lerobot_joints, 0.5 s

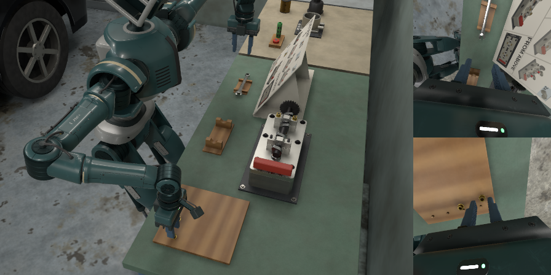R joints 77 98 -88 117 -93 79 20, 313 -459 890, 0 0 -100, -1 -100 0, 25. L joints 141 65 -116 128 -61 95 -30, 314 254 1082, -1 0 -100, 100 0 -1, 47. Torso joints 374. Base. Camera 616 -1061 1823, -24 71 -66, 95 32 0
{"right_j1.pos": 76.6, "right_j2.pos": 97.6, "right_j3.pos": -87.8, "right_j4.pos": 116.7, "right_j5.pos": -93.1, "right_j6.pos": 79.4, "right_j7.pos": 20.3, "right_grip.pos": 23, "left_j1.pos": 140.6, "left_j2.pos": 65.3, "left_j3.pos": -115.7, "left_j4.pos": 128.5, "left_j5.pos": -61.1, "left_j6.pos": 94.5, "left_j7.pos": -30.1, "left_grip.pos": 42, "t1.pos": 374.2, "forward.pos": 0.0, "left.pos": 0.0, "turn_left.pos": 0.0}

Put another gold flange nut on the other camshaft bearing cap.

{"right_j1.pos": 74.1, "right_j2.pos": 96.6, "right_j3.pos": -90.0, "right_j4.pos": 115.8, "right_j5.pos": -95.0, "right_j6.pos": 75.1, "right_j7.pos": 20.2, "right_grip.pos": 23, "left_j1.pos": 140.6, "left_j2.pos": 65.3, "left_j3.pos": -115.7, "left_j4.pos": 128.5, "left_j5.pos": -61.1, "left_j6.pos": 94.5, "left_j7.pos": -30.1, "left_grip.pos": 42, "t1.pos": 374.2, "forward.pos": -0.2, "left.pos": -0.1, "turn_left.pos": 0.0}
